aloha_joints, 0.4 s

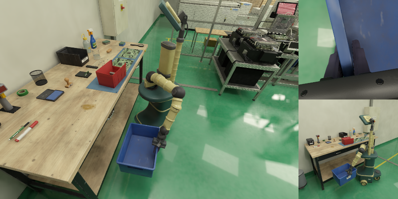R joints -87 73 -27 98 -89 -5 122, 325 477 495, 37 12 -92, 71 -68 20, 15. Torso joints 478. Camera 732 874 1565, -45 -60 -66, -83 56 5
[-1.522, 1.273, -0.471, 1.709, -1.552, -0.089, 2.137, 0.14, 0.478]

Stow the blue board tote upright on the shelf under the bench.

[-1.516, 1.265, -0.465, 1.711, -1.564, -0.081, 2.140, 0.00, 0.438]
